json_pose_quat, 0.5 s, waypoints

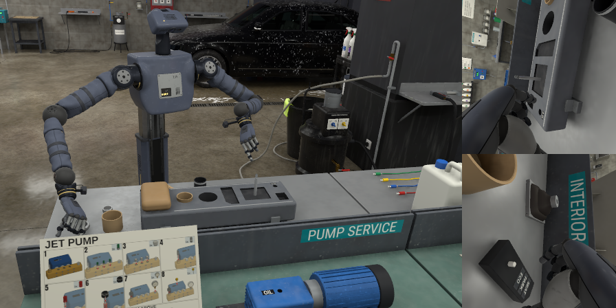R 538 -617 62, 29 -53 -80, 87 49 0, 51, tips 15 2 125, 14 92 126, 6 43 74, -10 40 66, -21 39 60. L 509 224 191, 43 35 -83, -64 77 0, 72, tips 15 12 123, 15 -106 124, 6 -44 75, -10 -40 66, -21 -39 60. Base. Camera 1794 -837 914, -74 54 -40, 57 82 4
{"right": {"position": [0.538, -0.617, 0.062], "rotation": [0.275, 0.479, 0.818, -0.164], "gripper": 0.051, "thumb": [0.015, 0.002, 0.125], "index": [0.014, 0.092, 0.126], "middle": [0.006, 0.043, 0.074], "ring": [-0.010, 0.040, 0.066], "little": [-0.021, 0.039, 0.060]}, "left": {"position": [0.509, 0.224, 0.191], "rotation": [0.272, -0.325, 0.900, 0.097], "gripper": 0.072, "thumb": [0.015, 0.012, 0.123], "index": [0.015, -0.106, 0.124], "middle": [0.006, -0.044, 0.075], "ring": [-0.010, -0.040, 0.066], "little": [-0.021, -0.039, 0.060]}, "base": [0.000, 0.000, 0.000]}

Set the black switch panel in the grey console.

{"right": {"position": [0.539, -0.614, 0.034], "rotation": [0.274, 0.480, 0.818, -0.160], "gripper": 0.043, "thumb": [0.015, 0.007, 0.125], "index": [0.014, 0.086, 0.126], "ring": [-0.010, 0.040, 0.065], "little": [-0.021, 0.039, 0.059]}, "left": {"index": [0.016, -0.106, 0.124], "middle": [0.006, -0.043, 0.075], "little": [-0.021, -0.040, 0.061]}}
